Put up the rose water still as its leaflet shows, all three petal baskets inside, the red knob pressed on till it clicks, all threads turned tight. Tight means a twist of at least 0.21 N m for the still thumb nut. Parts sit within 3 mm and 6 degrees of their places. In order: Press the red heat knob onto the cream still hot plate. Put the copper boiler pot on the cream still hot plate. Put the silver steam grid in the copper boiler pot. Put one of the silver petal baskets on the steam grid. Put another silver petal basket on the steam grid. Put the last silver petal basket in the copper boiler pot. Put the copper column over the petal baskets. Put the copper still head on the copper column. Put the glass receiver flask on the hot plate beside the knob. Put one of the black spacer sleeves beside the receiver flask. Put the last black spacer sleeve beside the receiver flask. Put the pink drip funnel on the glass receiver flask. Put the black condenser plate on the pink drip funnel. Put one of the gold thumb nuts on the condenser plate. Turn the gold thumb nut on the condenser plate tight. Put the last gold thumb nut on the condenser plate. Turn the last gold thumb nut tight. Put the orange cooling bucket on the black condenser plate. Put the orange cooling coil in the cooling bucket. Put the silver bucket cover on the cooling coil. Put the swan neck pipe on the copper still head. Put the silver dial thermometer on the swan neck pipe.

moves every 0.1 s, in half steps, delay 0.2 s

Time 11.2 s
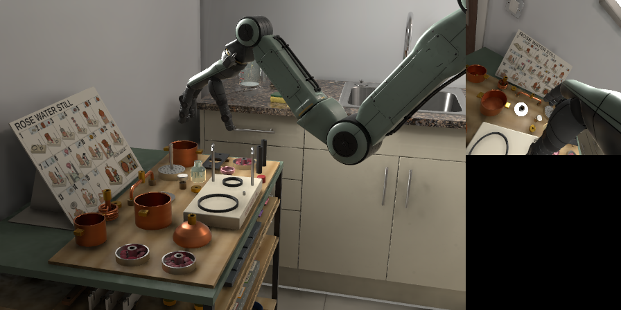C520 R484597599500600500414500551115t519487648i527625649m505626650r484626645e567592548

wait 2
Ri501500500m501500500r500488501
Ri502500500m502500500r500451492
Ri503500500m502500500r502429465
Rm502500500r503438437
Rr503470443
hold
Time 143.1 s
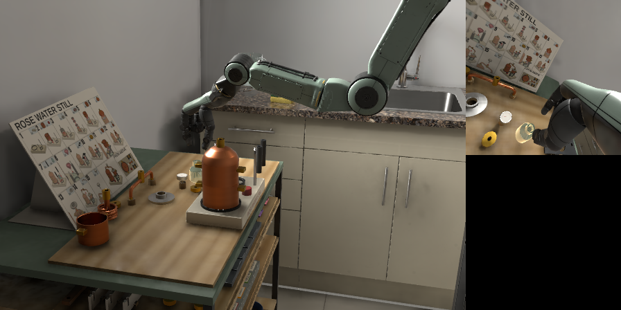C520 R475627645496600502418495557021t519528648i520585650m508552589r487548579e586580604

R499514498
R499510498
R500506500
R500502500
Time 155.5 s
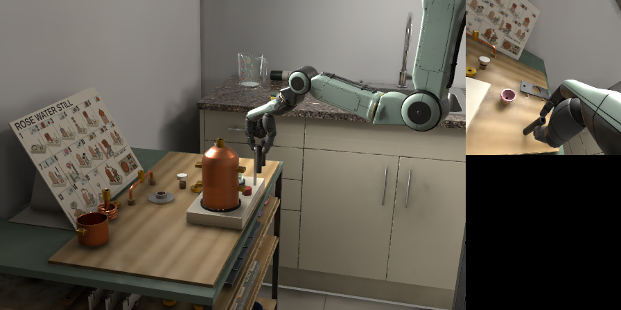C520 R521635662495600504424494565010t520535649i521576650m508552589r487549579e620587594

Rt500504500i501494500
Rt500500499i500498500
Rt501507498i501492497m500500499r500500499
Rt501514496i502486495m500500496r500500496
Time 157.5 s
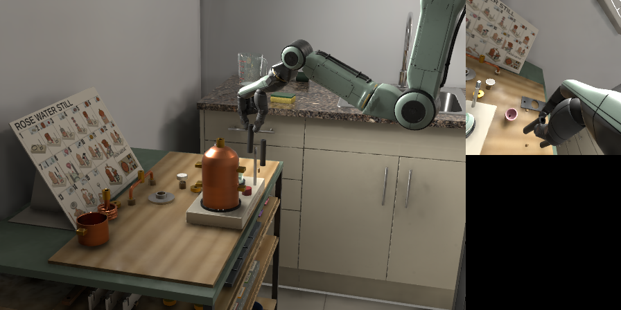C520 R515616653495600505424493565004t520538649i522570650m508554576r486551567e616587596

R443444433498498501500t502517495i502484494
R445448432t503518494i503482493
R449456437
R453466441
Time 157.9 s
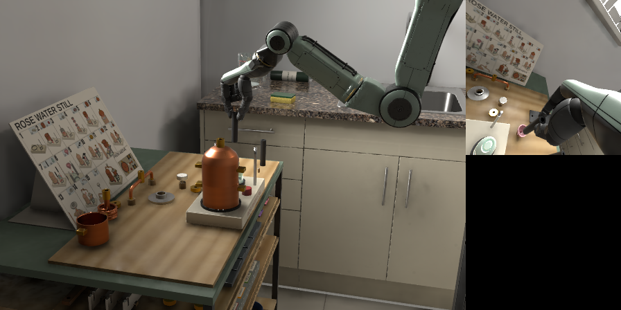C520 R501601637495600505424493565003t520539648i522569650m508554575r486552567e605585598

R461476451i503483494
R469484461
R479496474
R488504486
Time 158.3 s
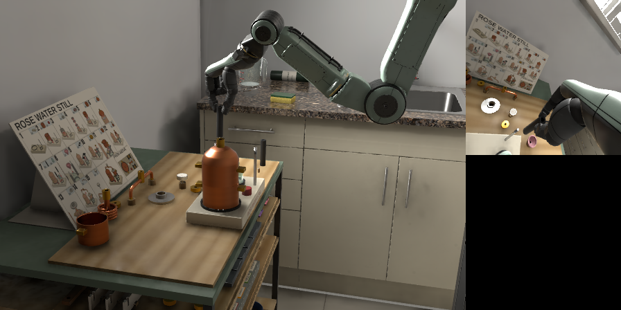C520 R491594625495600504424493564003t520539648i522569650m508554575r486552567e594583597

R496508495
R499510498
R500508500
R500504500
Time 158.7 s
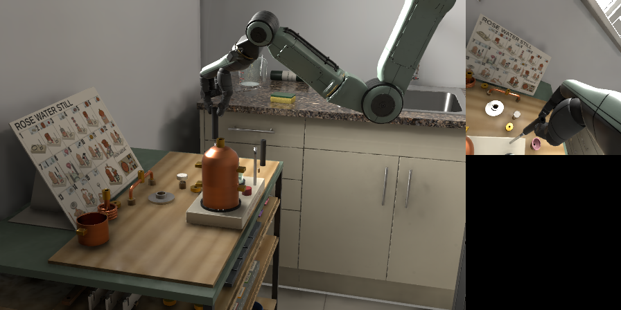C520 R489595622495600504424494564003t520539648i522570650m508554575r486552567e592582596

hold
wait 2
R501502502
R503506501
R503510501498500501500
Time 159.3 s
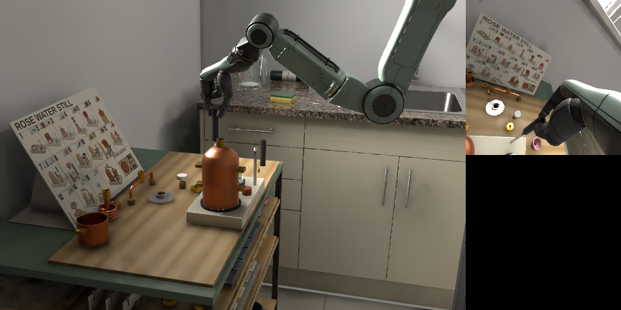C520 R489596622495600504424494564003t520539648i522570650m508554575r486552567e593582596

R501510502
R501508502
R500506500
R500508500
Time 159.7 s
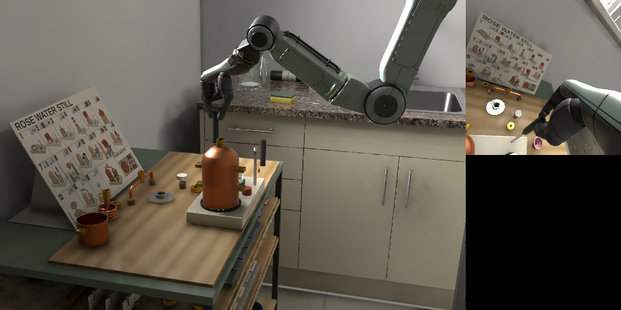C520 R489598622495600503424494564003t520539648i522570650m508554575r486552567e594583596

R500508500
R500506500
hold
R502502499
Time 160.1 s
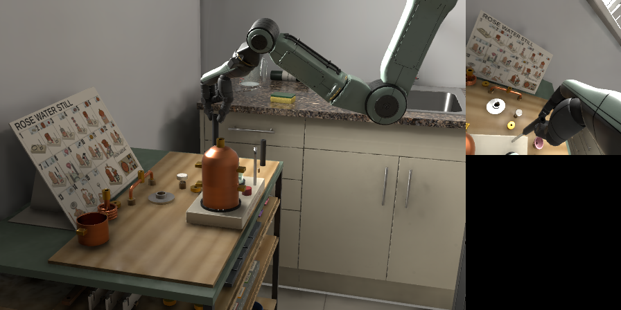C520 R489599622495600503424494564003t520539648i522570650m508554575r486552567e595583596

hold
R500500500
R500506500
R500516500
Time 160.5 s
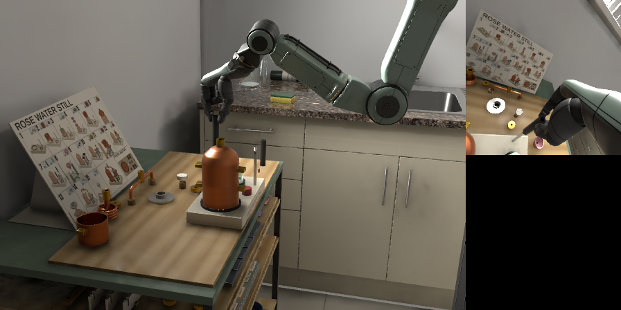C520 R489600622495600503424494564003t520539648i522570650m508554575r486552567e595583596

R500530500
R500540500
R500548500
R500550500
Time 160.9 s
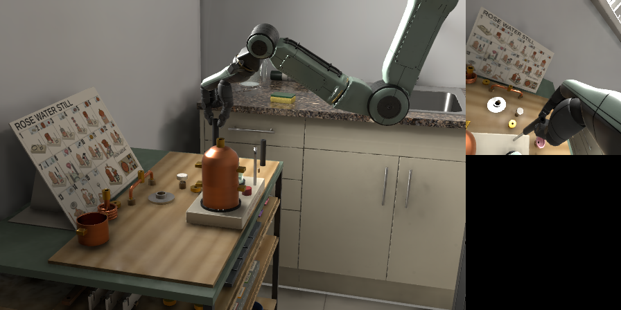C520 R489604622495600503424494564003t520539648i522570650m508554575r486552567e596583595

R500552500
R500550500
R500548500
R502544499
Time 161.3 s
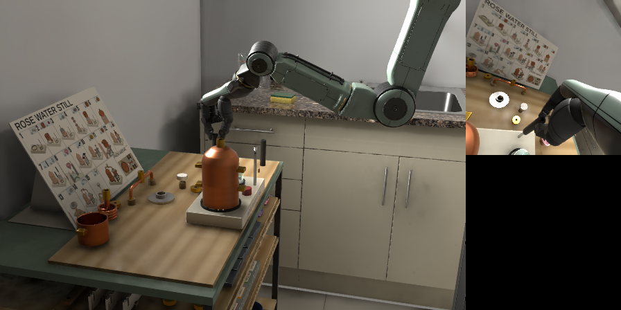C520 R489615622495600503424494564003t520539648i522570650m508554575r486552567e600584595

R502536499
R500524500
R500514500
hold
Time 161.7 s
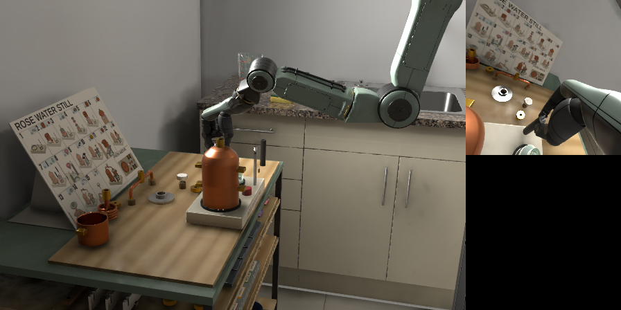C520 R489624622495600503424494564003t520539648i522570650m508554575r486552567e602585595

hold
Rt502513496i502486495
Rt501504499i501495499
Rt500499500i500501500
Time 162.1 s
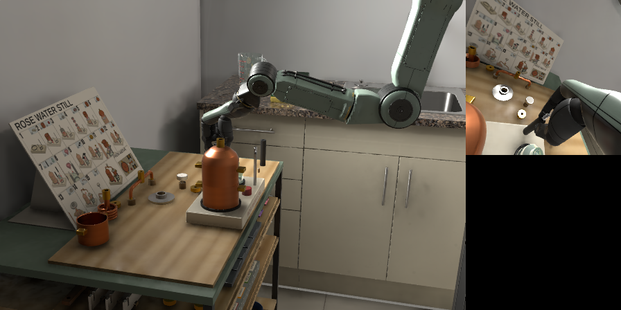C520 R489626622495600503424494564003t520539648i522570650m508554575r486552567e603585595

hold
Ri500501500
Rt500499500
Rt500497500i499503500
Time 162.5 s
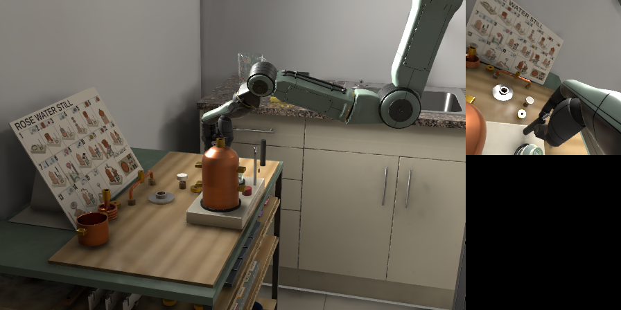C520 R489626622495600503424494564006t520538648i522572650m508554575r486552567e603585595

Rt500495500i499504499
hold
Rt500498500i499504500m500499506r500498505
Rt500501500m500499505r500497508
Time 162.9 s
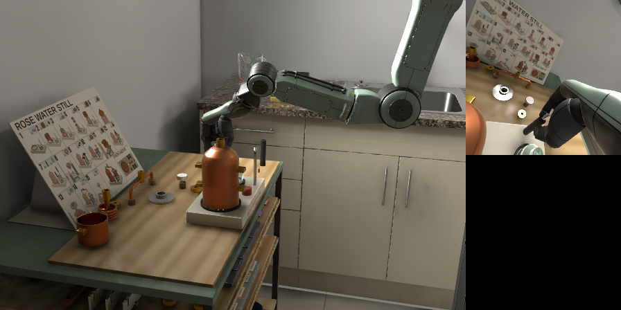C520 R489626622495600503424494564011t520534648i521574650m508554575r486552567e603585595

Rm500498509r500497508
Ri500501500m500500504r500499506
Rm500497506r500499505
Rm500499504
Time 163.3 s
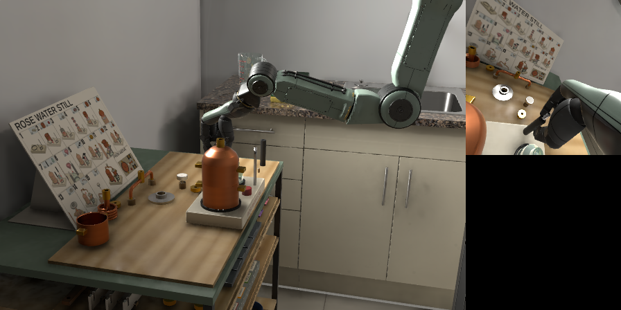C520 R489626622495600503424494564012t520534648i520578650m508553581r487549574e603585595

R500498500m500499504
R500486500
R500472500m500501502
R500456500
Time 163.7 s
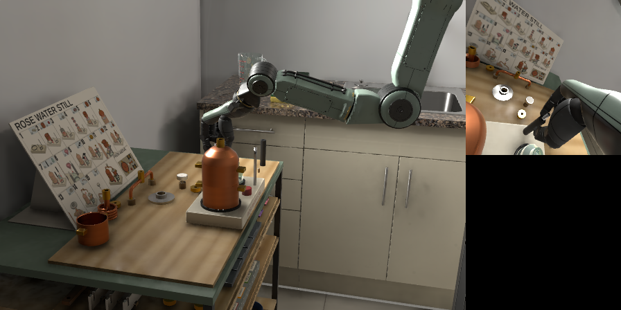C520 R490626622495600503424494564011t520534648i521579650m508551587r487548579e603585595

R501446504t500497501i500502500m500501502
R512450519t500496501i500503500
R525464540t500497500
R541484563i499502500
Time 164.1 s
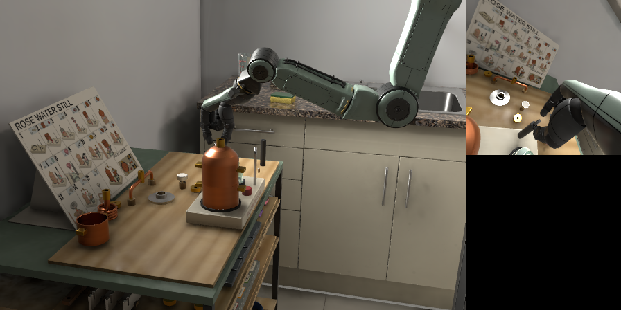C520 R490616623494600503424494564013t520533649i521580650m508552589r487548579e601585595

R554500580
R559508586
R557512587
R556516585
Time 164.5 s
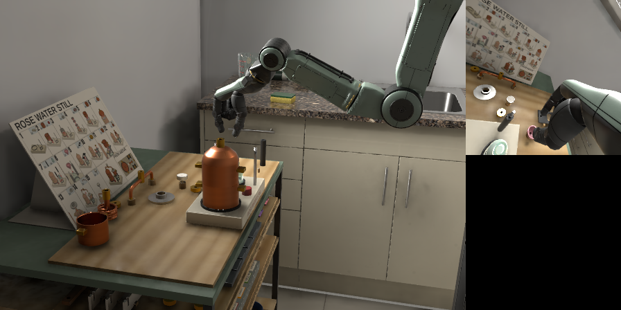C520 R500613637495600503424494564017t520531648i520582650m508552590r487548579e606585597

R555520583
R555522583
R554522582
R550522575
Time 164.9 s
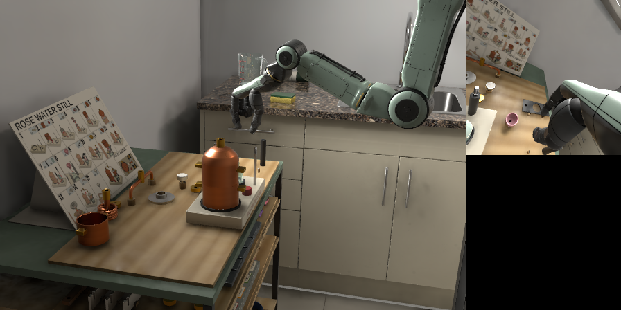C520 R512617656495600502424494564017t520531648i520582650m508552590r487548579e612586598

R543522565504502499500
R535524550
R526522539
R517518526
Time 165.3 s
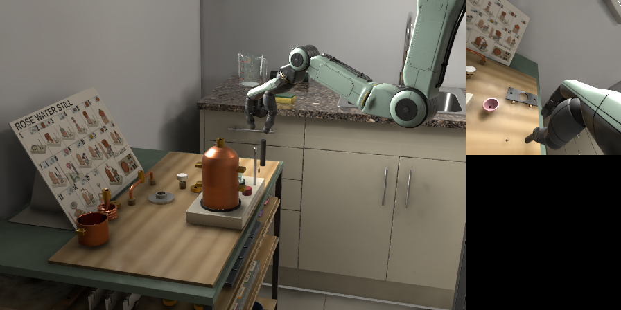C520 R523622672495600503424494565017t520531648i520582650m508552590r487548579e615586599

R508514514
R502512506
R500510500
R499506498
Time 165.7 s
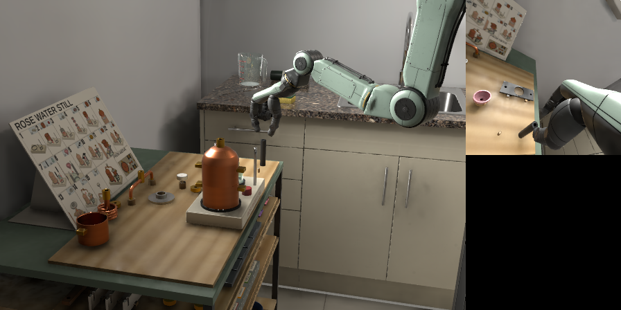C520 R526626677495600504424494565017t520531648i520582650m508552590r487548579e615586600

R500504500
hold
hold
hold
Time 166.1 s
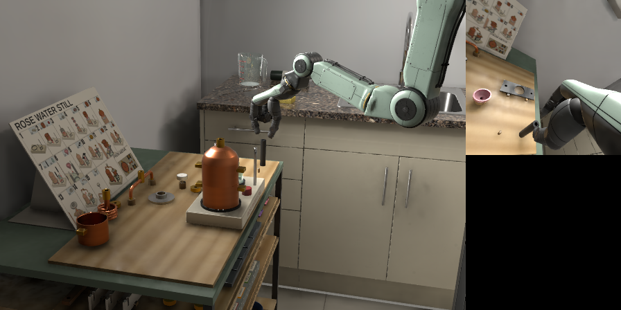C520 R526627677495600504424494565017t520531648i520582650m508552590r487548579e615586600

R498510501
R499522503
R499530503
R498530501
R500524500
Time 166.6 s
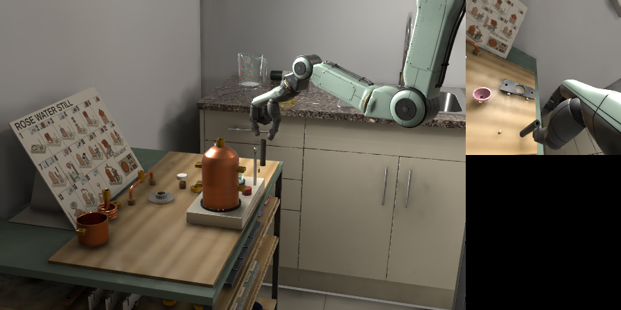C520 R526629677495600504424494565017t520531648i520582650m508552590r487548579e615586600

R500516500
R500508500
hold
hold
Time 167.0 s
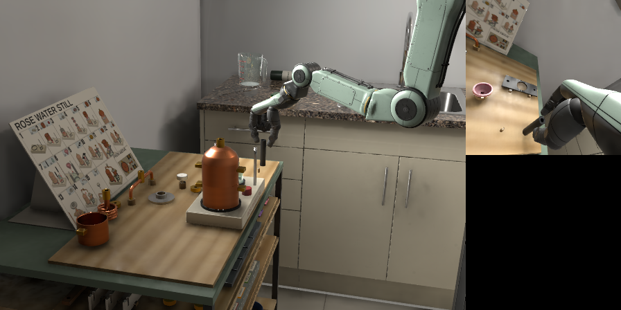C520 R526635677495600504424494565017t520531648i520582650m508552590r487548579e616586599

Rt500503500i501496500
Rt500504500i501495500
Rt500504500i501495500
Rt500504500i500495500
Rt500503500i500495500
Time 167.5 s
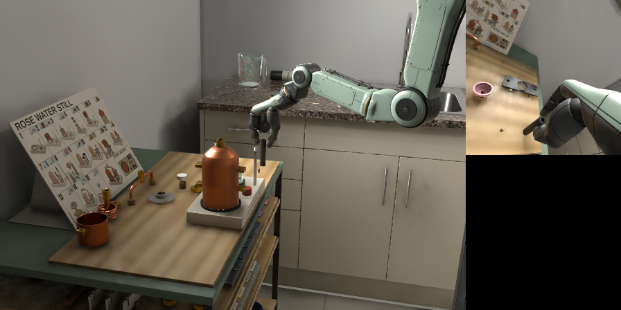C520 R525635677495600504424494565013t520533648i521579650m508552590r487548579e616586599

Rt499503500i500495500
Rt500503500i501495500
Rt500503500i501495500
Rt500504500i501495500
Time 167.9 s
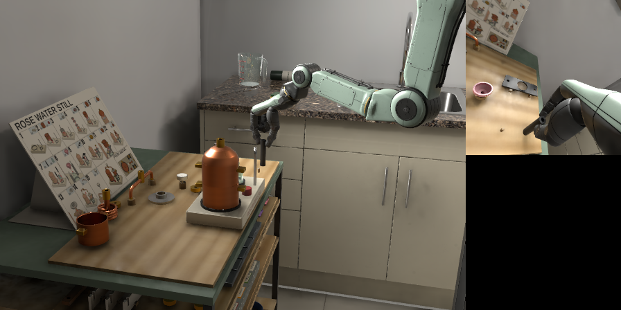C520 R525635677495600504424494565006t519537648i521573650m508552590r487548579e616586599

Rt501505499i501494498m500500499
Rt501513496i502488495m500500496r500500497
R500502500t502519493i503482492r500500496
Rt502518494i503483493m500500496
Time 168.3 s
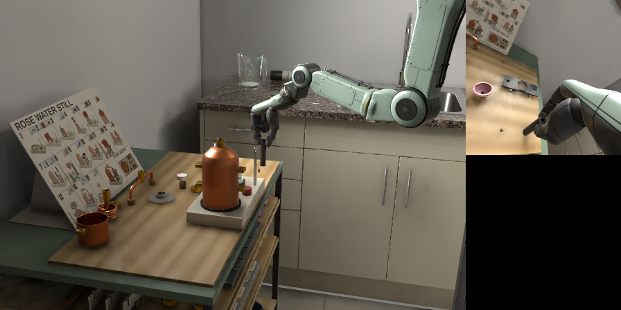C520 R525635677495600504424494565004t519538649i522570651m508552590r487548579e616586599

Rt502518494i503482493m500500496r500500496
Rm500500496
Ri502482494m500500496r500500497
Rm500500496r500501497
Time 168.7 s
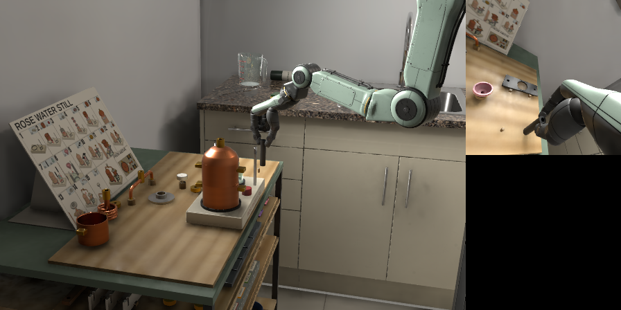C520 R525635677495600504424494565002t519540648i522569650m508552584r487548574e616586599

R500492500
R500482500t503518494m500500496r500501497
R500468496
R498458490m500501497r500501498
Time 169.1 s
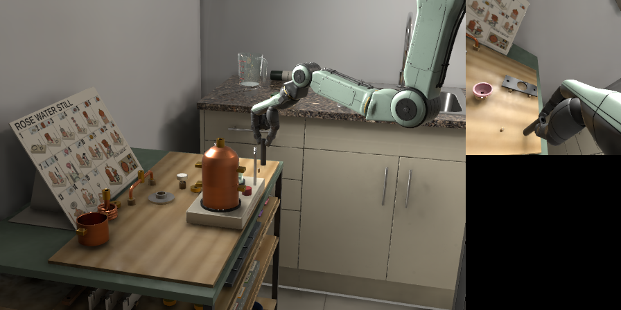C520 R526634677495600504424494565002t519540648i521569650m508552579r487549571e616586599

R497448475499498498500
R493440455
R490438437i503482493m500501499r500502499
R488440423
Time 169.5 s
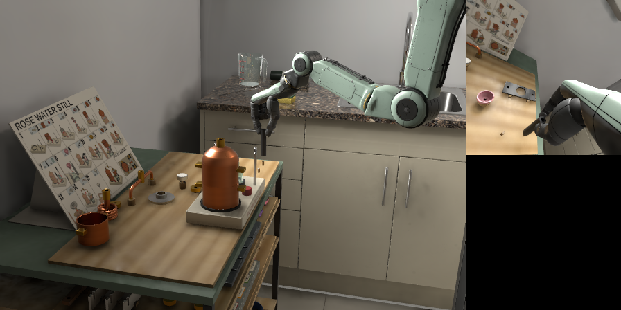C520 R525626675496600504424494564002t519540648i521569650m508553576r487550569e616587599

R487442415
R488446412498500501500
R488450410
R485452409
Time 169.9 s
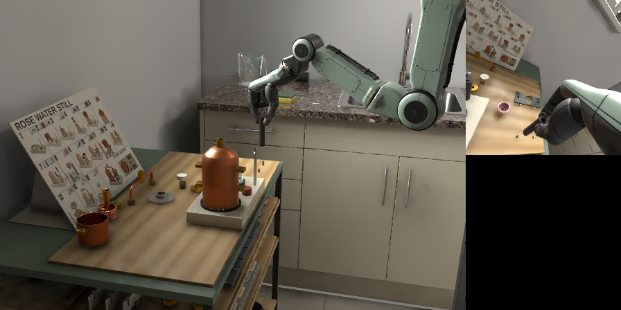C520 R522611656496600505424494564003t519540648i522569650m508554576r487552568e618587596

R485456409
R486458406
R488464410
R487470419
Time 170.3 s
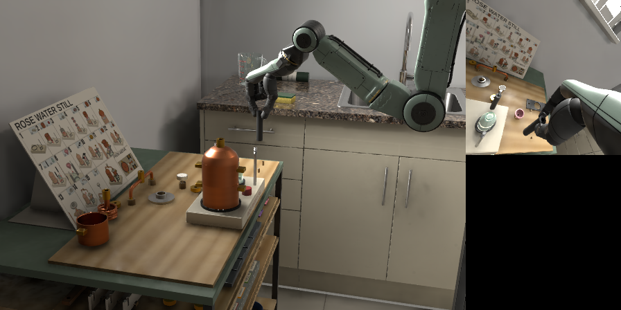C520 R520600636495600504424493565003t519540648i522569650m508554576r487552568e620587594

R487478430
R489484442
R494494457500500500500
R496504474
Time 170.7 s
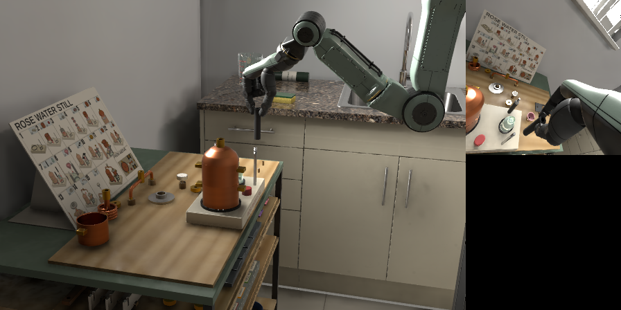C520 R517594619495600504424494564003t519540648i522569650m508554576r487552568e617587593

R498508486
R500510496
R500508500
R498506501
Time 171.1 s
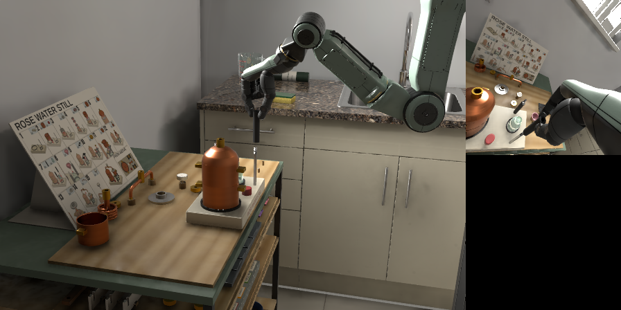C520 R516595614495600505424493565003t519540648i522569650m508554576r487552568e617587593

hold
hold
hold
R503502501
R503506501499500503500
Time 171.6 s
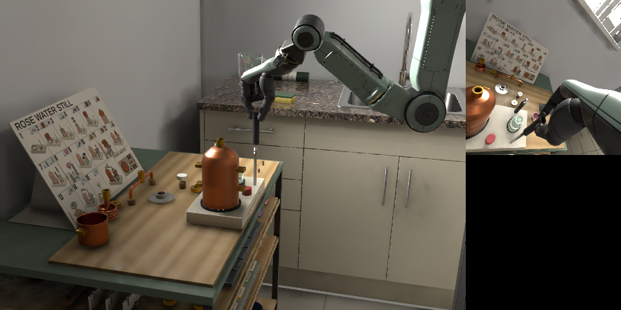C520 R516596614495600504424494565003t519540648i522569650m508554576r487552568e617587593

R500510500
R500510500
R500508500
R500506500
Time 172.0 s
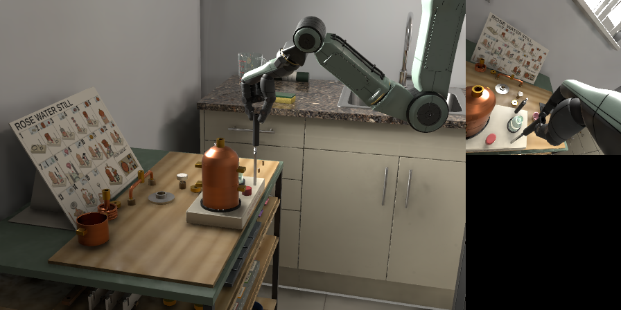C520 R516597614494600504424493565003t519540648i522569650m508554576r487552568e619587593

R500508500
R500508500
R500506500
hold
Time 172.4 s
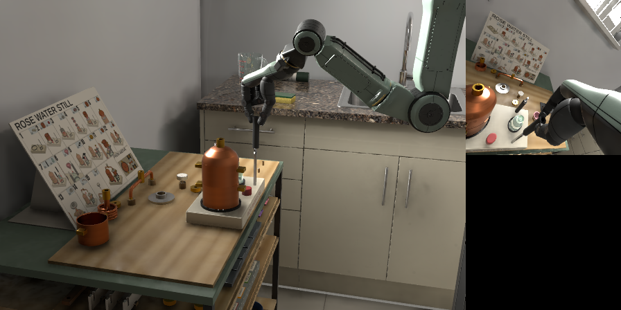C520 R516599614494600504424493565003t519540648i522569650m508554576r487552568e620587593

hold
R500500500
hold
R500506500
R500516500
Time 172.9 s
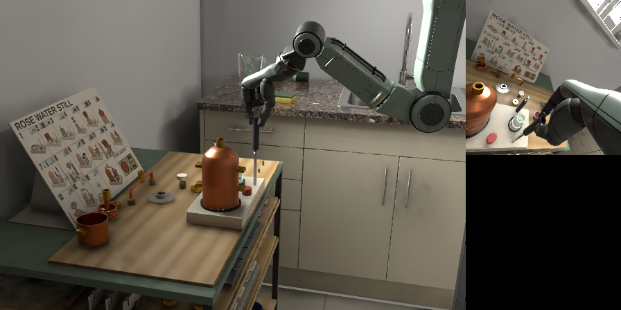C520 R516600614494600504424493565003t519540648i522569650m508554576r487552568e620587593

R500530500
R500542500
R502548499
R502550499
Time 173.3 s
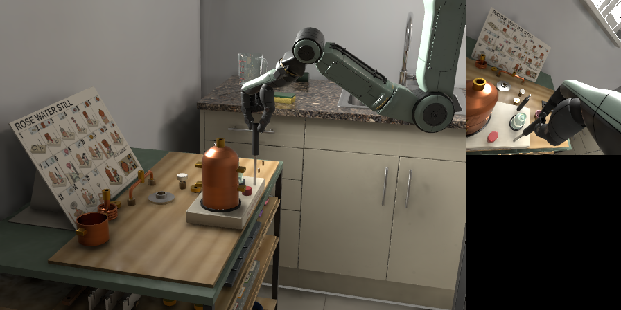C520 R516605614494600504424493565003t519540648i522569650m508554576r487552568e622587593

R500550500
R500552500
R500548500
R500544500
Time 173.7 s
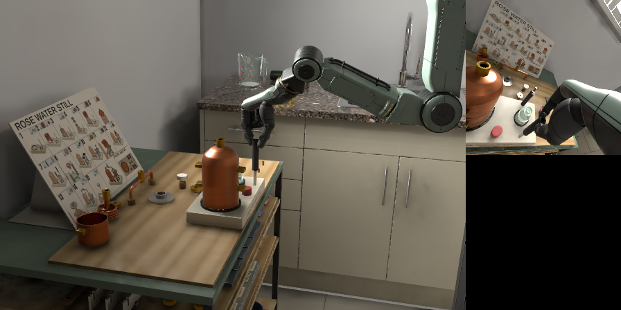C520 R516616614494600504424493565003t519540648i522569650m508554576r487552568e627587592

R500536500
R500526500
R502514499
hold
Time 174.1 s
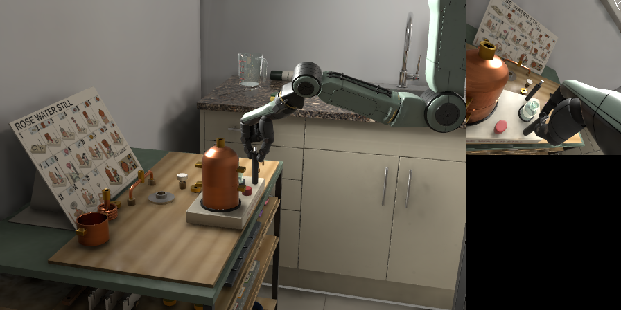C520 R516625614494600504424493564003t519540648i522569650m508554576r487552568e630587592

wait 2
Rt502509498i502491497
Rt500501500i500500501
Rt500499500i500501500
hold
Rt500499500i500500499
Rt500499500i500501500
Rt500495500i499505500m500500501r500500501
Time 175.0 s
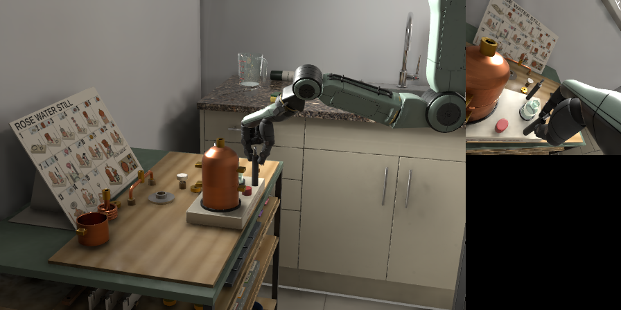C520 R516626614494600504424493565005t519538648i521571651m508554575r487552568e630587592

Rt500494500i498508499m500500502r500498505
Ri499506499m500498508r500497508
Rt500499500m500496508r500497508
Rt500502500m499499508r500499506
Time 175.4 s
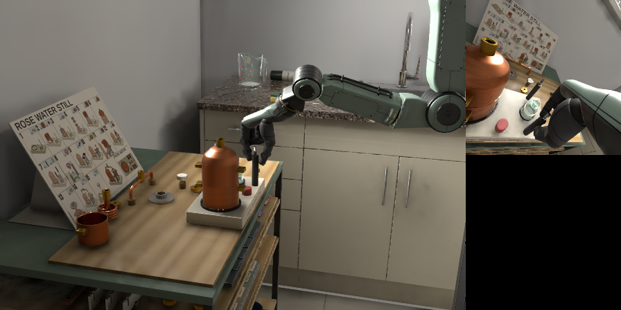C520 R516626614494600504424493565013t519533648i521577650m509554577r487551571e630587592

Rm499501505r500500504
Rm499502504r500500503
Rm500500503
Rm500500503
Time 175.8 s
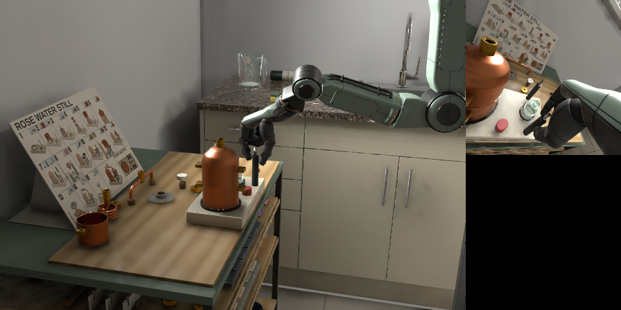C520 R516626614494600504424493565012t519534648i520579650m508552586r487549578e630587592

R498492501
R498480501
R500464500
R503448501
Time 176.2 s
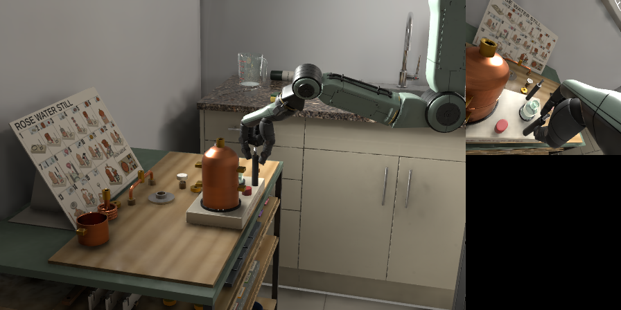C520 R516626614494600504424493565012t519534648i520579650m508552589r487549580e630587592

R497438508t500495500i499504500
R489434520t500491500i499508500
R474450543499500498500t500488500i499511500
R459482570499500496500t500488500i499511500
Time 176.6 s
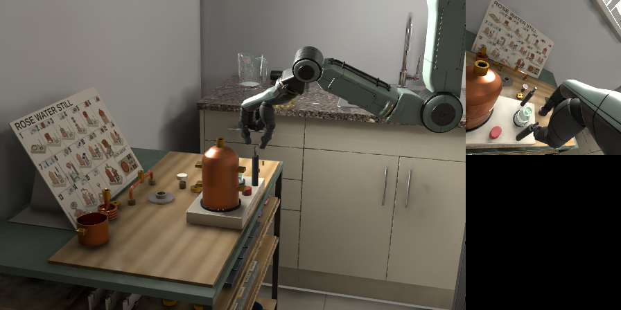C520 R516613616494600504424493564015t519532648i520581650m508553589r487549580e627587592

R450512585499500496500
R451534587i500504500
R454552579499500498500
R461568570
